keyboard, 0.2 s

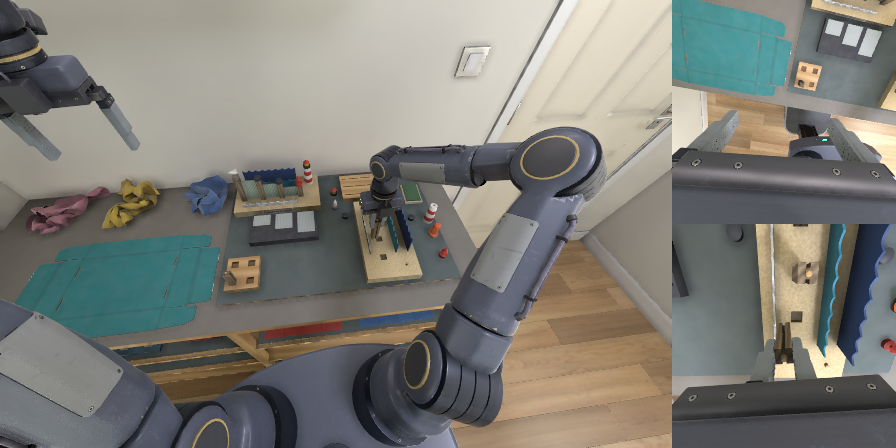R 124 607 477, 0 100 -1, 98 0 19, 19. L -399 249 355, 0 100 0, 97 0 22, 110. Base. Head -13 52. Camera 746, 0 79 61, 100 0 0

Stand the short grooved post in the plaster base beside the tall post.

R> d15 f13 w3 e4 x19
